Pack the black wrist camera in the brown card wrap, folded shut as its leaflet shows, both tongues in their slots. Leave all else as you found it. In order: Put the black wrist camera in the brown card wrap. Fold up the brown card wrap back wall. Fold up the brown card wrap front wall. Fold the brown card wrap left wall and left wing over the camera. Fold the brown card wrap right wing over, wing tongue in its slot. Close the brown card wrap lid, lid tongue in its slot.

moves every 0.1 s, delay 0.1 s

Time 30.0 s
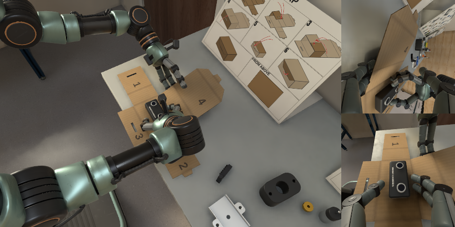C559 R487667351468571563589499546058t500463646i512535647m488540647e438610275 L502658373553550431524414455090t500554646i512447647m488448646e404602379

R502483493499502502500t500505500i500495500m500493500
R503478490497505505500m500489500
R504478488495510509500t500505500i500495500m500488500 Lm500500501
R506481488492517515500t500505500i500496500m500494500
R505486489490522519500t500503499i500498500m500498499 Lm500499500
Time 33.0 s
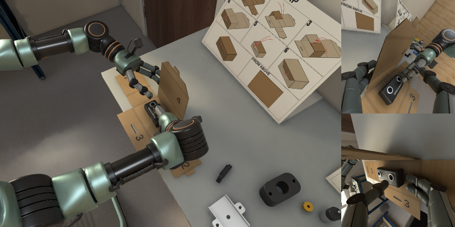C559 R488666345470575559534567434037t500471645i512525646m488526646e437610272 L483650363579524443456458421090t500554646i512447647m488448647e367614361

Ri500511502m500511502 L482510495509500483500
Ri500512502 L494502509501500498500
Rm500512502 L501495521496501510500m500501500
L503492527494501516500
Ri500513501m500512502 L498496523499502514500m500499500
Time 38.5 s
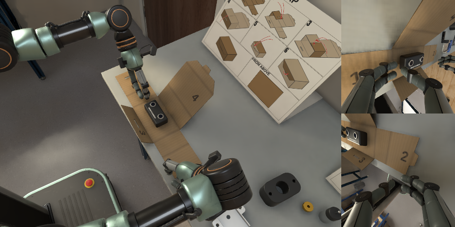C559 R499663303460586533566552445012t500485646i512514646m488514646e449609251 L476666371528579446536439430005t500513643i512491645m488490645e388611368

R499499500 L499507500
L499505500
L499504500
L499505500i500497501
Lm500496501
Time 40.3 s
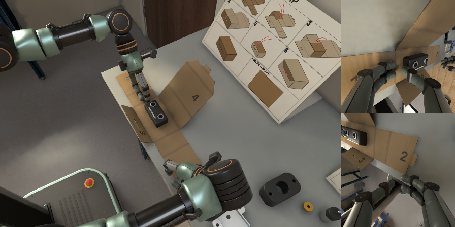C559 R499663303460586533566551445012t500485646i512514646m488514646e450608252 L476668371528579446536439429011t500515645i512488646m488488646e389611368

R503512502500496500500 Li500488504m500488504
R500509503 Lm500487504
R497505506 Li500487504
R496501508 Lm500487504
R497498506 Lm500487504
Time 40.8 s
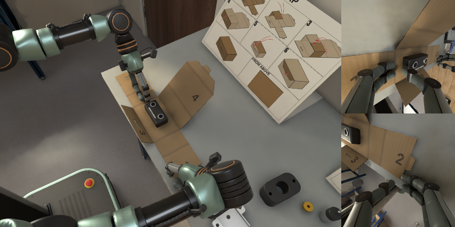C559 R499668304459586531568551448013t500485646i512515646m488514646e451608255 L476668371528579446536439430011t500515645i512487646m488487646e389611368

R497497504 Li500487503m500486503
R498494504
R498491504i500495499
R498486505i500493499 Li500487504m500486504
R496482506i500492498 Li500487504
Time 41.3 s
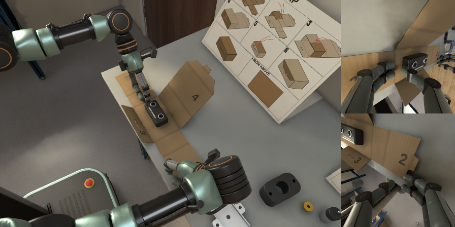C559 R499665305459586531568551448015t500485646i512520648m488514646e450608255 L476668371528579446536439430012t500515645i512486646m488486646e389611368

R494479510i500490498 Li500487504
R492479514i500489497
R491482517i500489497
R489486518501500501500i500490498 Lm500486504
R489496512504500499500 Li500487504
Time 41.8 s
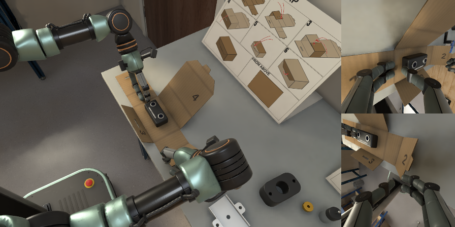C559 R496654310460586531569551448011t500484646i512511645m488514646e448609259 L476667371528579446536439430013t500515645i512486646m488486646e389610368

R492505505506501496500i500498500
R503513499502510497500i500503502
R515518497496520499500i500508504
R523522499489525498500i500514507
R523524502484526496500i500516507
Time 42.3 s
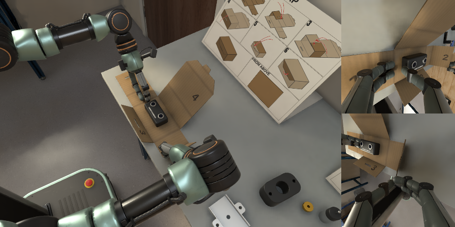C559 R499659311472588538560547435008t500484646i512504643m488515646e445610256 L476667371529579446536439429013t500515645i512485647m488485647e389610368

R517515501482518493500i500513505
R509507497482506493500i500511503m500495499
R505506495484501493500i500502500
R502509495486500494500i500499499m500499500 Lm500486503
R501509497491500495500i500497498
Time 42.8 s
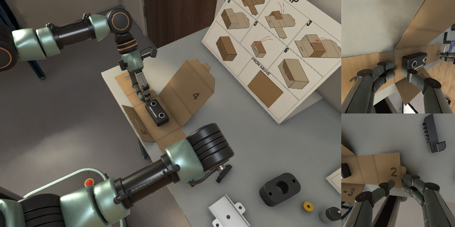C559 R506666309488598514548518414014t500484646i512517648m488514646e442610266 L476667371529579446536439430013t500515645i512485647m488486647e389611368

R501506499496500497500i500498499 Li500488503
R499503501
R497501504
R497499505
R497498505
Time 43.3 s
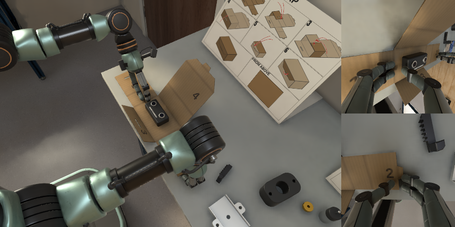C559 R506669309492599508549511413014t500484646i512516647m488514647e440610268 L476667371529579446536439430013t500515645i512485647m488486647e389611368

R497498506i500497499
R496499506
R496499506i500492498
R496498505i500489497
R496499498502500499500i500487496
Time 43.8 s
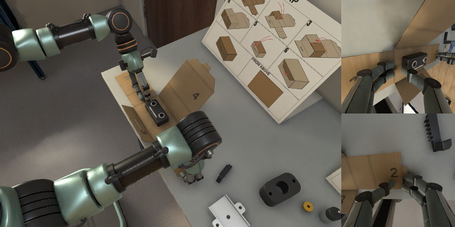C559 R505668311492599507549510413017t500484646i512523649m488514647e439610270 L476667371529579446536439429013t500515645i512485647m488486647e389611368

R495501490504500499500i500484495
R489502488504500500500i500484495
R485503490504500501500i500487495
R488503496505499503500i500489496
R494501500507499504500
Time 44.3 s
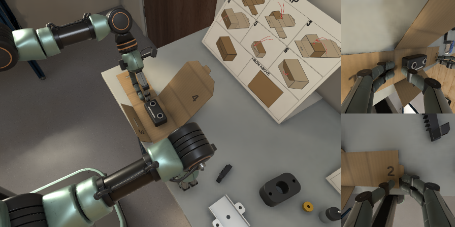C559 R500669307493599513549515414013t500484646i512515646m488514647e434613262 L476667371528579446536439429014t500515645i512485647m488485646e389610368

R497500504511500507500i500490496 Li500489503
R496500505514500509500i500489496
R497498503515500509500
R499495500515500509500 L498508498499500500500
R500492499513500508500t500499500 Lm500488504
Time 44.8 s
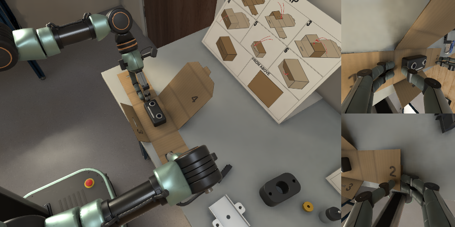C559 R499668308481592534545539420011t500485645i512512645m488514647e440612252 L476667371528579446536439429014t500515645i512485647m488485646e389610368

R500489500510500505500i500494498
R499484502505500503500i500497500 Li500490503
R497479506i500499501
R494475511i500501501
R490476516i500503501 Lm500488504
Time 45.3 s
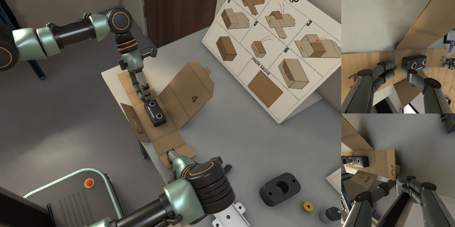C559 R498659309475586545542551425010t500484645i512507645m488514647e442611249 L476667371528579446536439429013t500515645i512485647m488485646e389610368

R488480521501499500500i500504501
R487485524i500504501
R486492525502500502500i500504501
R485496525504500503500i500504501 Lm500488504
R490491516503500502500i500503501
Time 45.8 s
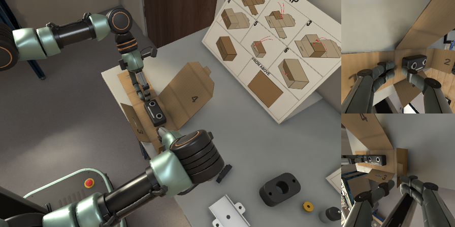C559 R491651322473584547542554427012t500484645i512512646m488514647e437612259 L476667371528579446536439429013t500515645i512486647m488486646e389610368

R496483506i500503501
R500486500
Li500489502
Ri500499500
hold
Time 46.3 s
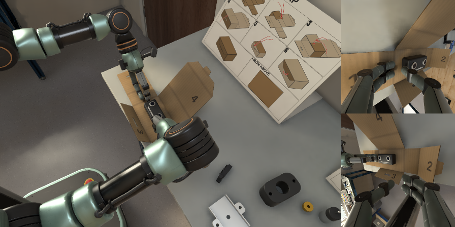C559 R490646324473583548541556428014t500484645i512516647m488514647e437612260 L476667371528579446536439429013t500515645i512486647m488486646e389610368

Li500489503
hold
R503500497t500493500i500507500m500508500
R510501492499502499500
R516504485497503498500
R521507480496503498500
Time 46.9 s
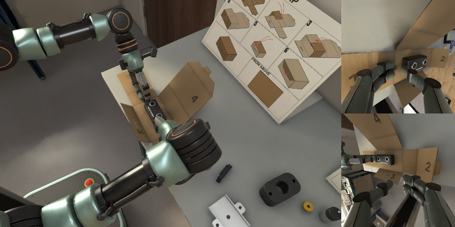C559 R493647322474584548540554426025t500478645i512520647m488520647e439612257 L476667371528579446536439429013t500515645i512485646m488486646e389610368

R521512478496502498500
R517519480497502498500
R511523485
R505523493
R501519499498500499500t500505500i500495500m500495500
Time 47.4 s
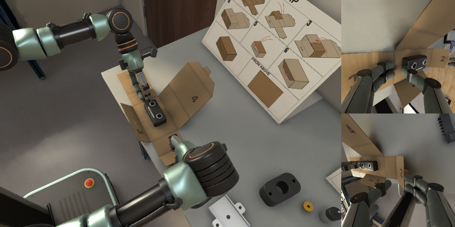C559 R501656312478587544539549422028t500477645i512522647m488522647e443611251 L476667371528579446536439429013t500515645i512485646m488486646e389610368

R499513503496500498500 Lm500487504
R499508504494500497500t500505500i500494500m500495500
R500506501494500496500t500501500i500498500m500499500 Li500490504
R501505497493500496500t500507498i500494498m500495498
R502506495490500495500t500502499i500498499m500498499
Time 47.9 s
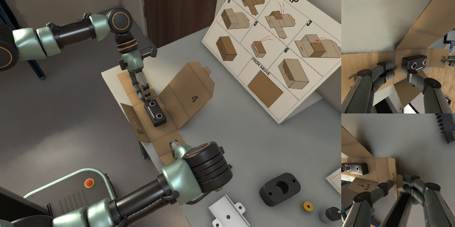C559 R501662312482591536541541419017t500482645i512516647m488517647e441611256 L476667371528579446536439429013t500515645i512485647m488486647e389610368

R503507495487500494500t500508497i500493498m500494498
R503508495486500493500t500511495i500490496m500491497
R502508496486500492500t500513495i500489496m500491497 Li500490503
R501508497487500492500
R500507499489500492500t500505499i500494498m500497500
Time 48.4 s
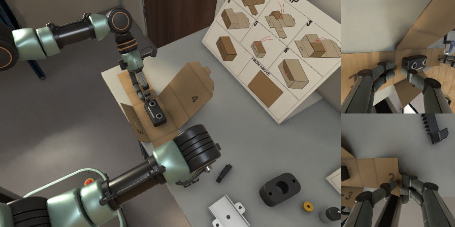C559 R503667309494599514545515412000t500492642i512510645m488508643e436612266 L476667371529579446536439430013t500515645i512486647m488486647e389610368

R499506500492500491500t500500501i500496499m500500501
R499504501495500493500t500497502i500497500m500503502
R498502502497500496500t500497502i500498500
R498501503t500496503m500503502
Rt500496502
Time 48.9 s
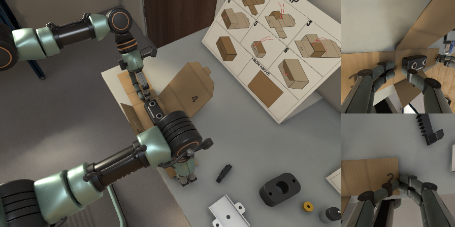C559 R503669309505600503545500411000t500493642i512511646m488509645e430612271 L476667371529579446536439429013t500515645i512486647m488486647e389610368

Ri500498500m500502501
R500500501
Rt500498501
R500500501t500498501i500498499
R499500502
